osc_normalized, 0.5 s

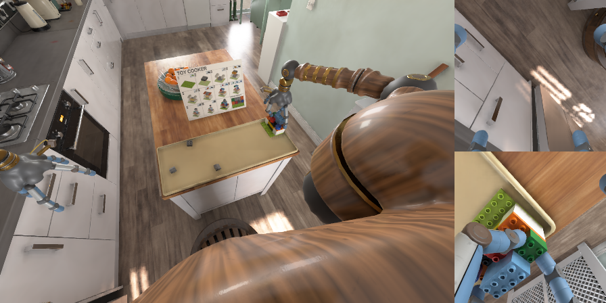R 613 -593 79, 1 -1 -100, -3 -100 1, 24, tips 0 -21 177, 115 0 177, 0 23 177, -116 0 177. L 578 505 162, 0 0 -100, 0 -100 0, 195, tips 0 110 179, 110 0 179, 0 -110 179, -110 0 179. Camera 95 -26 765, 48 -22 -85, -42 -91 0

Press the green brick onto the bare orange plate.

[0.008, -0.005, 0.091, 0.000, 0.000, 0.000, 0.74, 0.000, -0.171, 0.103, 0.000, 0.000, 0.000, -0.002, 0.254, 0.170, 0.000, 0.000, 0.000, 0.004, -0.006, 0.001, 0.000, 0.000, 0.000, -1.00, 0.000, 0.000, 0.000, 0.000, 0.000, 0.000, 0.000, 0.000, 0.000, 0.000, 0.000, 0.000]
